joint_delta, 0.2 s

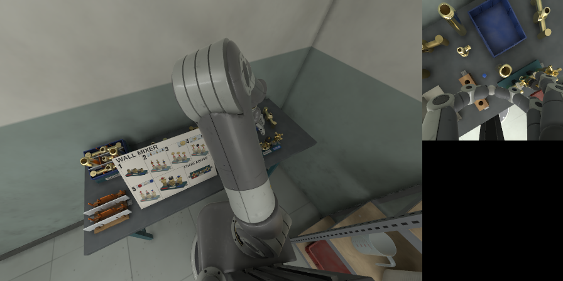R joints -46 28 -66 121 25 45 51, 544 -106 191, 20 -11 -97, -26 -96 6, 10, tips 0 -19 159, 30 96 175, 0 14 160, -30 96 175. Torso joints 810. Camera 13 147 820, 59 -8 -80, -13 -99 0

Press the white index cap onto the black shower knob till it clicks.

R578479516510511486429490t500517489i500499501m500473481r500499501
